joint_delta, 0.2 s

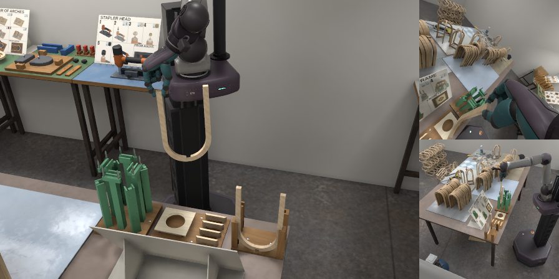R joints 3 17 -13 87 -33 79 98, 472 -212 549, -1 1 -100, -28 -96 -1, 2, tips 14 35 124, 17 59 125, 6 45 63, -10 43 56, -22 42 51. Torso joints 811. Base. Camera 1538 -387 1086, -80 24 -55, 30 95 -2

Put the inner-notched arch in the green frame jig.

R590447473539495366303498t506528487i504472487m500500500r500500500l500500500 B500500500
